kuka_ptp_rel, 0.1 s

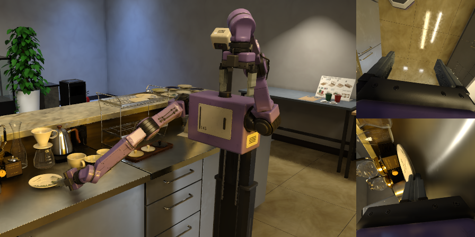R joints 79 -7 -46 42 -34 -41 45, 678 -519 22, 37 -85 -38, -15 35 -92, 3. L joints 158 -5 -30 50 76 -148 40, 484 329 581, 0 0 -100, 0 100 0, 94. Torso joints 839. Base. Camera 1440 919 773, -73 -64 -26, -67 75 3

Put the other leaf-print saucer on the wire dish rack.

R: PTP_REL {A1 0.65, A2 -1.20, A3 -0.28, A4 1.88, A5 -0.18, A6 0.45, A7 0.58}
R: GRIP(0.0)
